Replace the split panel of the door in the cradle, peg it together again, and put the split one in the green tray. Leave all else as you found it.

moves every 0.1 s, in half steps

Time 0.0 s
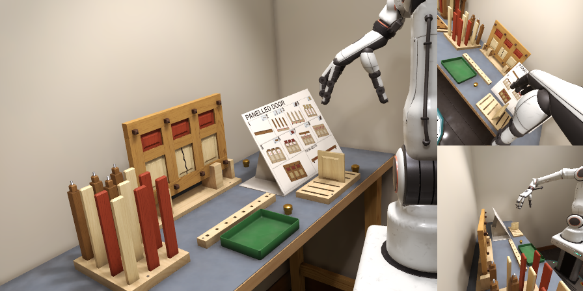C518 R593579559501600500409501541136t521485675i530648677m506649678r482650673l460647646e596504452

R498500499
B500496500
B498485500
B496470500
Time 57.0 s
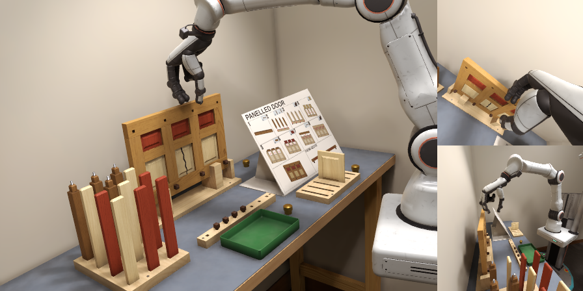C518 R471566566506600506424500565040t522535677i533595678m509598678r486557594l469556584e590509497

R440488555487500510500t500503499i500496499m500495499r500501498l501500498
R446498549491500508500t500503500i501500500m500498500r500501500l501500500
R461500533495500506500t500504500i500499500m500499500
R478500518t500500501i500502500r500500501
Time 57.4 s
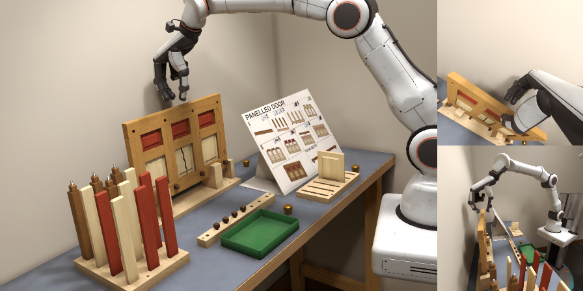C518 R460565575502600499424502564036t522538676i534594678m509595678r486558593l470556584e578517506

R492500507499502504500t500501500l500500501
R499500502500502503500
Rt500501500
hold
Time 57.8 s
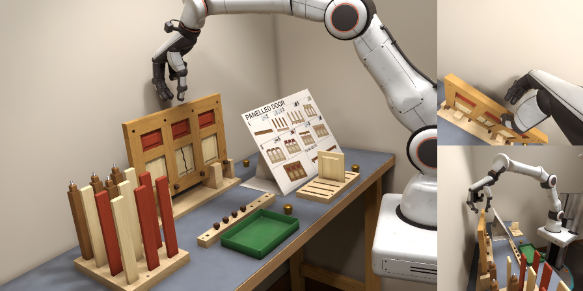C518 R460565576500600500424501565036t522538677i534595678m509595678r486557594l470556585e577518507

hold
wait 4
R504504498
R503512500
R503524500
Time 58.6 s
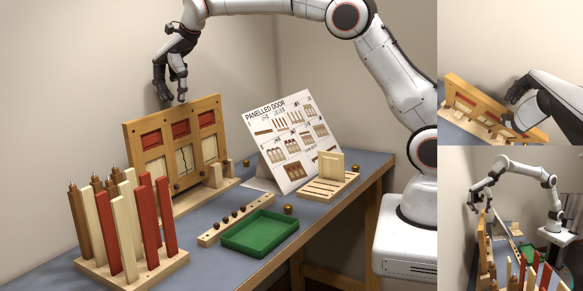C518 R460567576501600500424501565036t522538677i534595678m509595678r486557594l470556585e577518507

R503534502
R503540502
R503536502
R504526501
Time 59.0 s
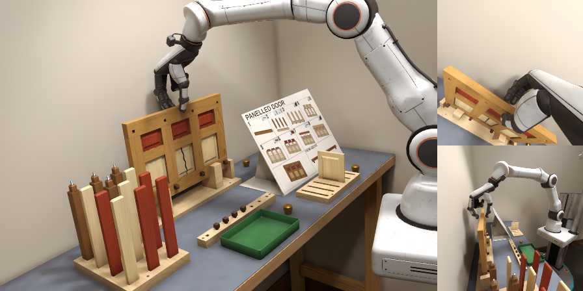C518 R460575576501600499424501565036t522538677i534595678m509595678r486557594l470556585e578517507

R504514501
R503504500
hold
hold
Rt500506500i500496500m500495500
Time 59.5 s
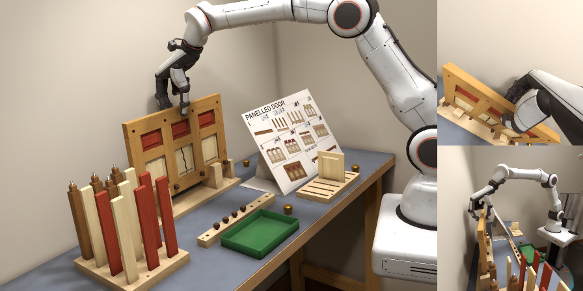C518 R460577576500600500424501565036t522538677i534595678m509595678r486557594l470556585e578517507

hold
Ri500496500m500495500
Rt499505500i500496500m500495500
Rt499504500i500496500m500495500
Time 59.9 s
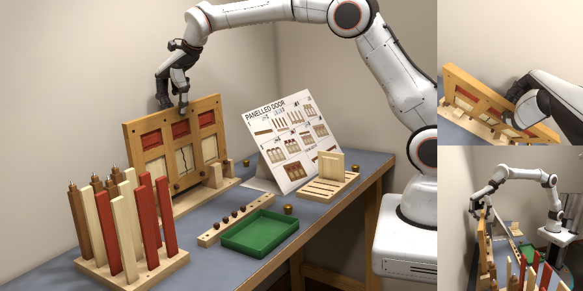C518 R460577576500600500424501565024t522544677i534590678m509589678r486557594l470556585e578517507

Rt500505500i500496500m500495500
Rt500500499i500496500m500501500
Ri500496500m500501499
R503500500t500507499i500499500m500497499
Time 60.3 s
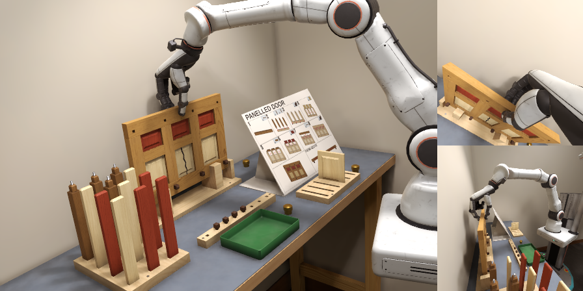C518 R460577576500600500424501565020t521545677i534586678m509587678r486557594l470556585e578517507

Rt502519495i499495498m499491497r500500497l500500497
Rt503528491i498490496m499487495r500500496l501500496
Rt503529490i497486495m499485494r500500496l501501496
Rr500500496l501501496
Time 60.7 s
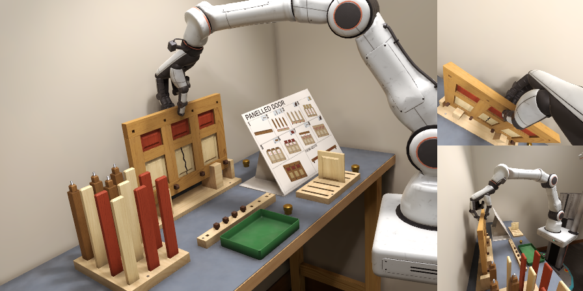C518 R460578576500600500424500565016t521549676i534586678m509586678r486557590l470556582e578517507

Rr500500496l501501496
Rr500501496
Rr500501496l500501497
hold
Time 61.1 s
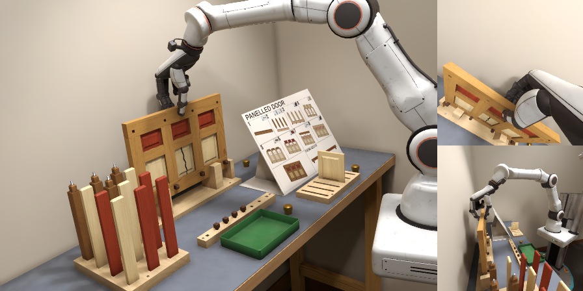C518 R460577576500600500424500565016t521548676i533586678m509586678r486558585l470557577e578517507

Rr499501496l500501497
R503496500
R503494500r500501497l500501497
R503490500r500502498
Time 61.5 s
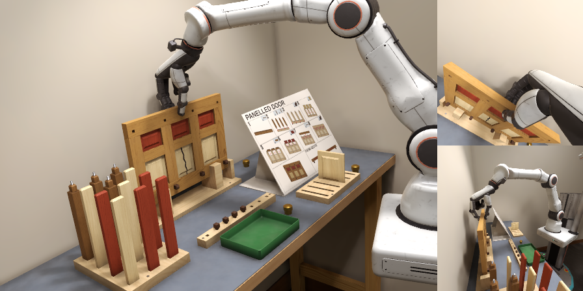C518 R460577576501600500424501565016t521548676i533586678m509586678r486559581l469558573e578517507

R503484500500500503500
R503482500
R503484500
R501486498
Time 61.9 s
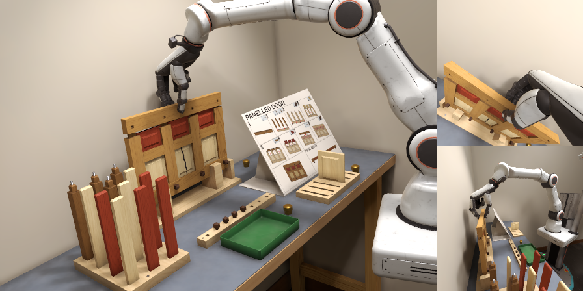C518 R460575576499600500424500565016t521548677i533586678m509586678r486560580l469559572e579517506

R501484498
R501484498
R503484500
R503482500
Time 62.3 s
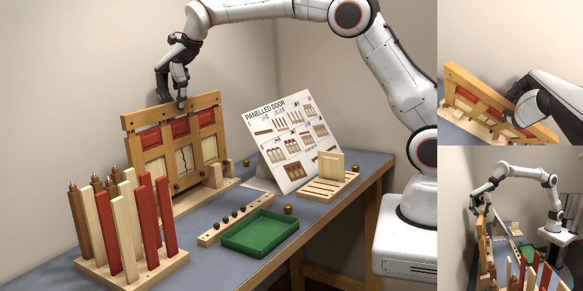C518 R460573576500600500424500565016t521548677i533586678m509586678r486560580l469559572e578517506

R501482498
R503498500
R501506498
hold
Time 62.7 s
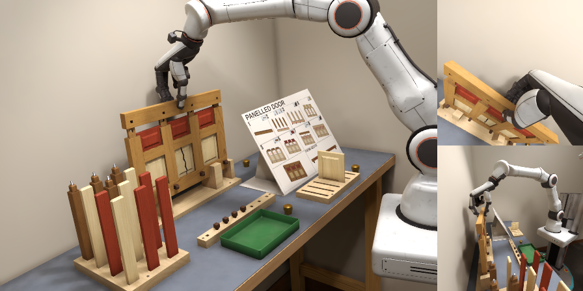C518 R460572576499600500424500565016t521548677i533586678m509586678r486560580l469559572e578517507

hold
hold
Rt502527490m499485492r499501499
hold
R501500498
